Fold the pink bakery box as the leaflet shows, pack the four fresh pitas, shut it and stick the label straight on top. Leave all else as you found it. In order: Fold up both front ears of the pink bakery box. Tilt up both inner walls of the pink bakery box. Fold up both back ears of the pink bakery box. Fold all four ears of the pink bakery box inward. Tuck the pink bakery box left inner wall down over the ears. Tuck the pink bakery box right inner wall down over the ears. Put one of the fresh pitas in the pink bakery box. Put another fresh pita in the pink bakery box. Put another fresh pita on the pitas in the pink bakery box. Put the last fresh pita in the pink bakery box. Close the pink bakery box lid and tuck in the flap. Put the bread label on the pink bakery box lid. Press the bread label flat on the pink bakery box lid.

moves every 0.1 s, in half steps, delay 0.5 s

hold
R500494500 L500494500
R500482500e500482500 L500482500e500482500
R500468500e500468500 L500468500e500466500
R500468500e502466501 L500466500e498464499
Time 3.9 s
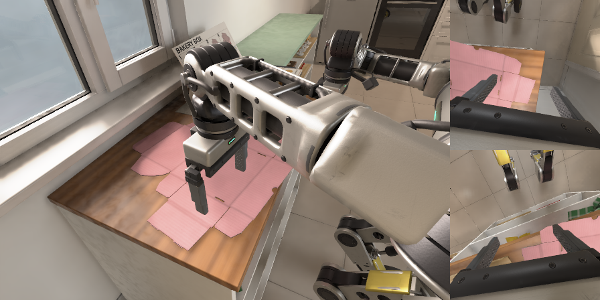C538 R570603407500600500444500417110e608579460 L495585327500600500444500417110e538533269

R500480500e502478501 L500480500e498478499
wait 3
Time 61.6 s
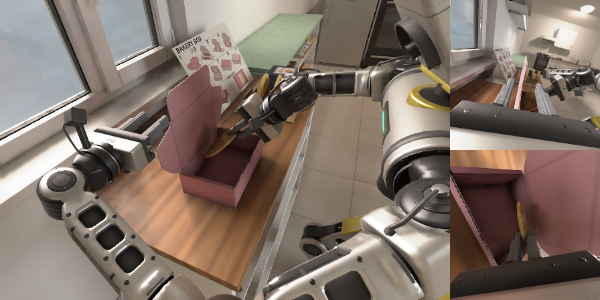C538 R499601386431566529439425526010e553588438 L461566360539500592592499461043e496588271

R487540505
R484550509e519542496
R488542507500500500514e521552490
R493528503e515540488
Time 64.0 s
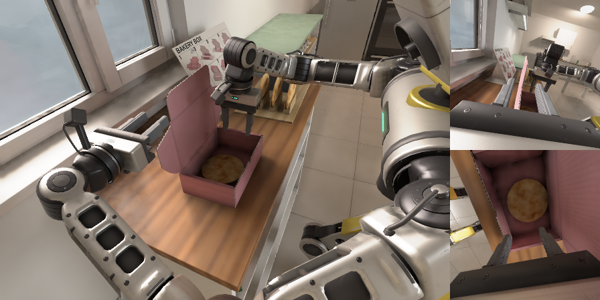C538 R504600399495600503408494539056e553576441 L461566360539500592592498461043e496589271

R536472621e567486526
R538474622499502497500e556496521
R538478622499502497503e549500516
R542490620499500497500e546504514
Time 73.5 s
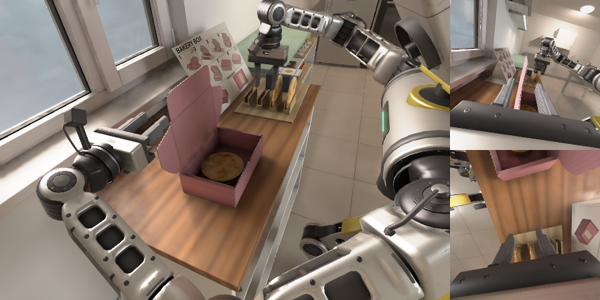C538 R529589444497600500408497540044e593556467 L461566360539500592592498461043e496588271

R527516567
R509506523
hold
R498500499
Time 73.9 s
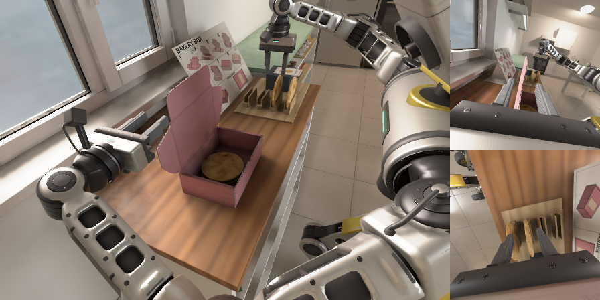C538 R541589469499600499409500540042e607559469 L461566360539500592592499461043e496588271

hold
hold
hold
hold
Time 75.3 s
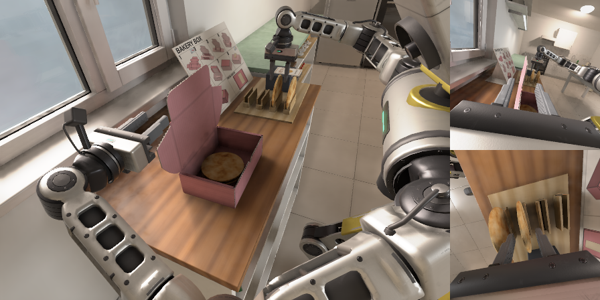C538 R546602480498600501409498542042e616564469 L461566360539500592592499461043e496588271

hold
hold
R500500500500500500480
hold
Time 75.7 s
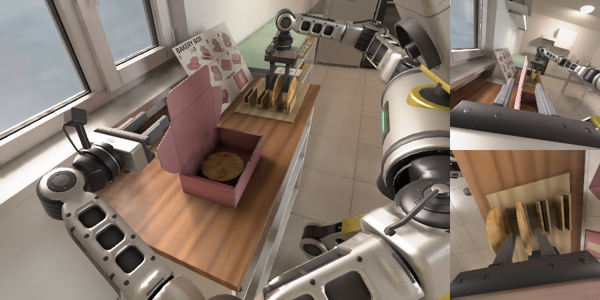C538 R546603480498600501409498542041e617564469 L461566360539500592592499461043e496588271

hold
hold
R500496500
R500476500500500500504
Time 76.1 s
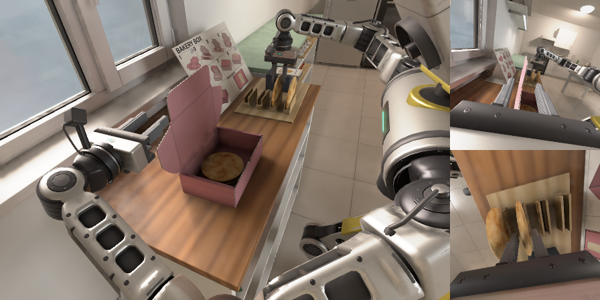C538 R546604480498600501409498542013e617564469 L461566360539500592592499461043e496588271

R500452500
R501432498
R501428498
R501452498
hold
R500498500
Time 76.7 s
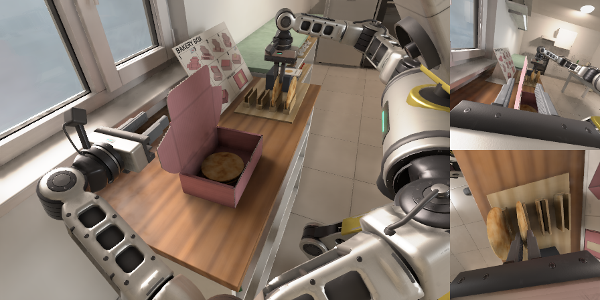C538 R546602480498600501409498542010e616563469 L461566360539500592592499461043e496588271

hold
R493498496
R465492466
R434486436
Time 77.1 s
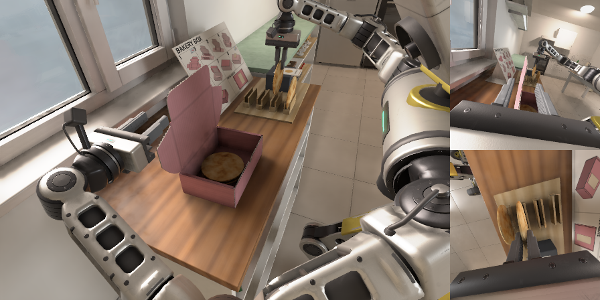C538 R546589480498600501409498542010e613560469 L461566360539500592592499461043e496588271

R418482421e425476493
R420482419
R423482417502500508500
R431484412506500516500
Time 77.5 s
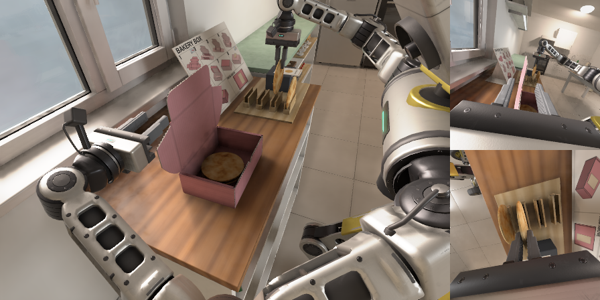C538 R546588480498600501409498542010e613560469 L461566360539500592592499461043e496588271

R445488407510498524500
R455494399513498531500
R461500394514498533500
R465504392514498536500e475490490
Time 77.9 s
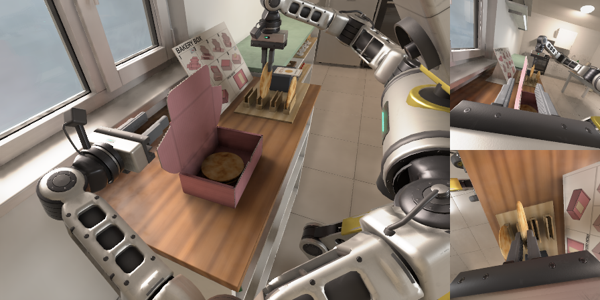C538 R530585464499600501409498542010e598556468 L461566360539500592592499461043e496588271

R466506390514498536500e464486485
R468508394514498533500e450488478
R473510414509498526500
R482508437507500519500
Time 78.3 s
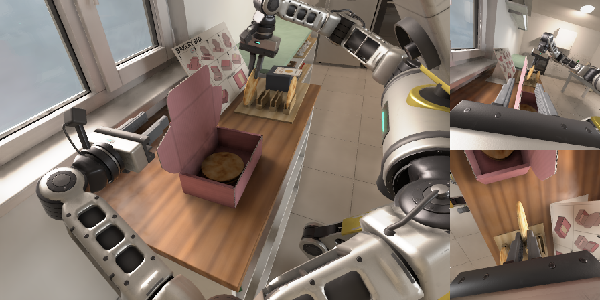C538 R518583444482598508411480540010e590555465 L461566360539500592592499461043e496588271

R485506451506500516500
R483506450509498516500e442546475
R479514442509498518500e416610460
R474526432512500522500e407640437 Le501500498
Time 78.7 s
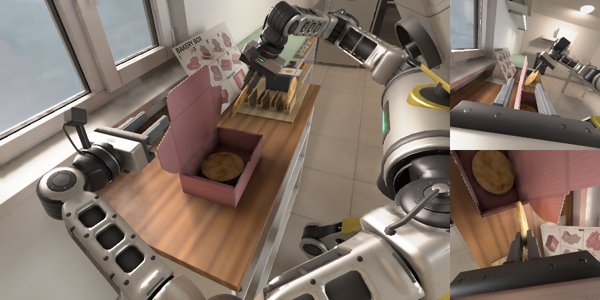C538 R510584421457589518419454536010e581552462 L461566360539500592592499461043e496588271

R472534423512500525500e416624417
R469548414510500524500e433604409
R465556416508500520500e452586414
R476538445504500512500e475552444
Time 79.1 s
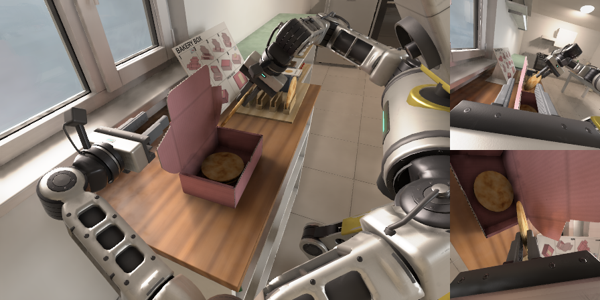C538 R507585408446581523426441532010e571555457 L461566360539500592592499461043e496588271

Re493518481
hold
hold
R492526504
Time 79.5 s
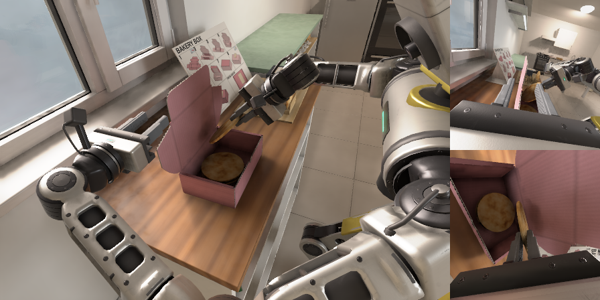C538 R501593391433569528436427527010e554582441 L461566360539500592592499461043e496588271

R487550505
R487552508502500501500
R492536504500500500514
R496520502
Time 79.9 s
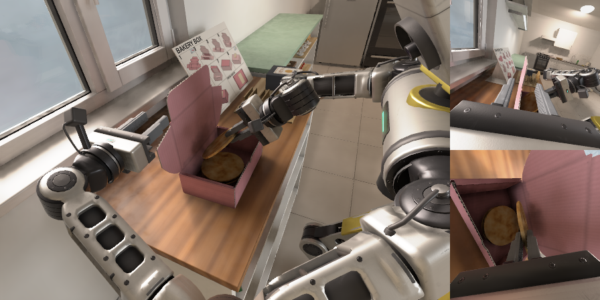C538 R498598385430565529441424525010e551588434 L461566360539500592592499461043e496588271

R498510499497500493521
R507514497491500477500
R513524495482500462512
R512526496479500452500e493502488
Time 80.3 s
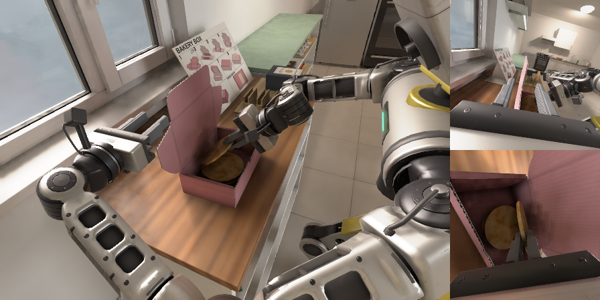C538 R496606386430564530441424525010e553592435 L461566360539500592592498461043e496588271

R508524496479500449504e488496485
R508522496479500449500
R511524495477500448500e489492488
R511524495479500452500e488474499
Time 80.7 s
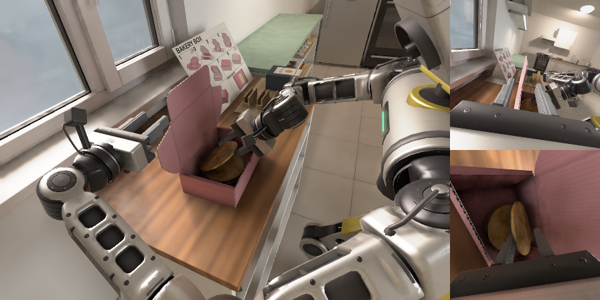C538 R496609386435570528435429527038e553594435 L461566360539500592592499461043e496588271

R509512497481500460500e488462507
R511460505490500476500e490428522
R515410520e498392539
R534408550e527390567
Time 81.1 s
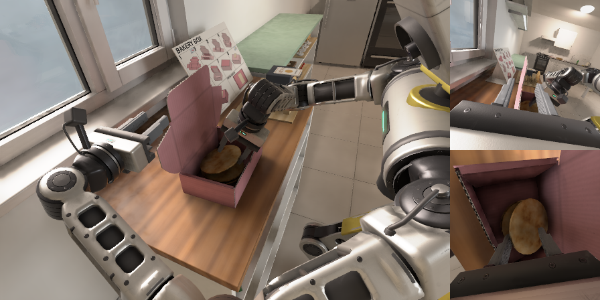C538 R498615385465593515415462536054e552595432 L461566360539500592592499461043e496588271

R557436577498500499503e560408586
R570458596498500496500e587420593
R575470599498500496494e605424588
R575474599e612436573
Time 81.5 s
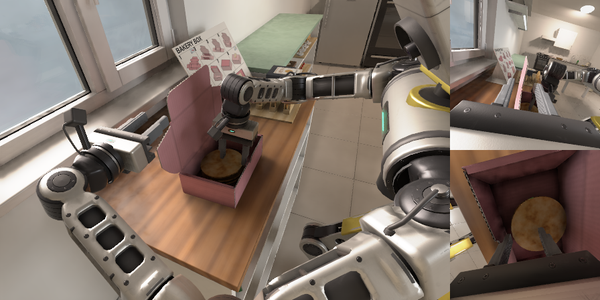C538 R500615384493600503408493539054e549586433 L461566360539500592592498461043e496588271

R577474600498502496496e611468561
R577474600e607492548
R574474601501500496500
R574474601501500496500
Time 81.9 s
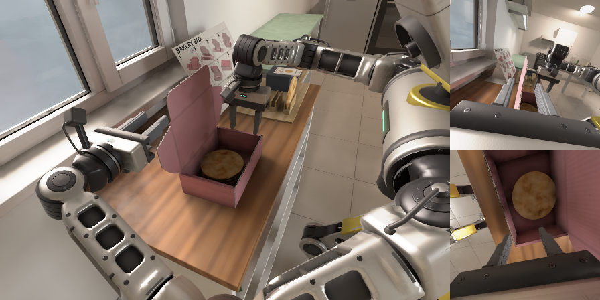C538 R510599399494600502408494539057e560564450 L461566360539500592592499461043e496588271

R574476601
R573478603499500497500
R572484604501500496503
R564500609501502496500
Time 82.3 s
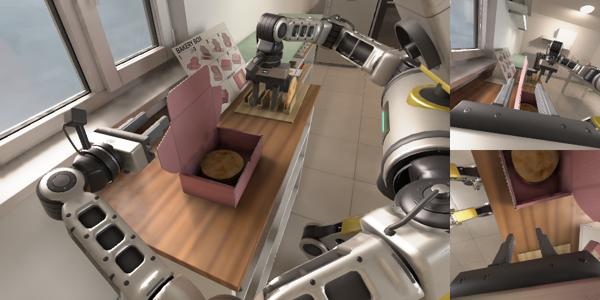C538 R527594421496600501408496540044e584556464 L461566360539500592592498461043e496588271

R556514613501502496495
R553524615
R548526607
R531516569501500498500
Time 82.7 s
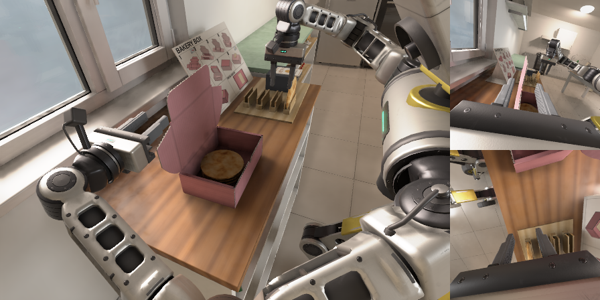C538 R542588442497600500408498540044e606559469 L461566360539500592592499461043e496588271

R509506526
hold
hold
hold
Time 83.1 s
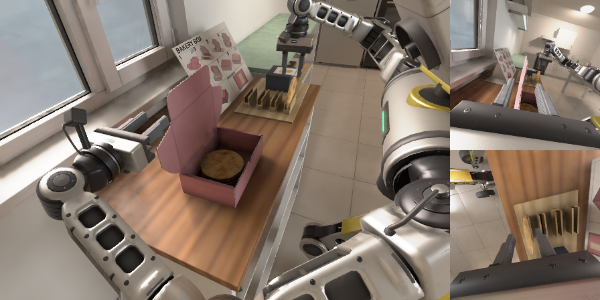C538 R555590466500600499409500541042e622563469 L461566360539500592592499461043e496588271

R500500500
hold
hold
R502526497501502503500
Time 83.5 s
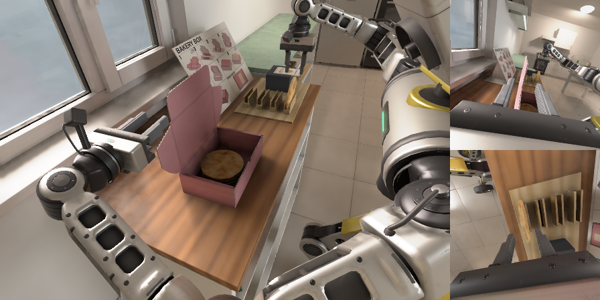C538 R558592475500600500409500541042e625564468 L461566360539500592592499461043e496588271

R504550493503504507500
R503554495
R501542498
R498526499
R500510500
hold
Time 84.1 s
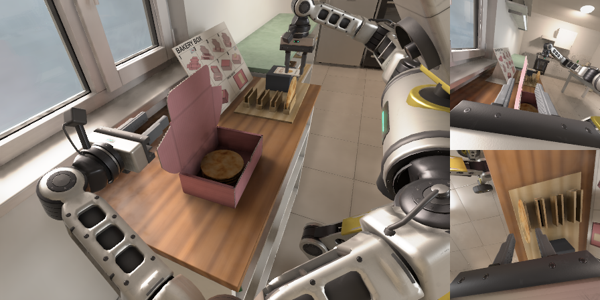C538 R559594474500600500409500541042e626564468 L461566360539500592592499461043e496588271

R500498500500500500484
R500500500
hold
hold
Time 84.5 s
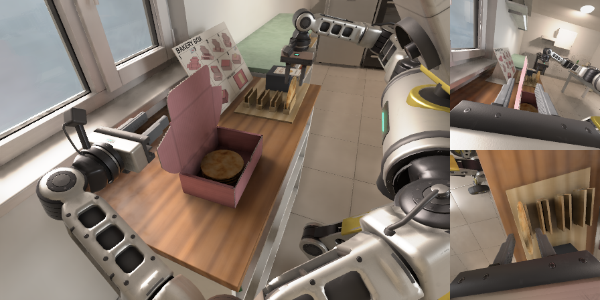C538 R559603474498600501409497542042e630566467 L461566360539500592592499461043e496588271

R500502500500500500480
hold
hold
hold
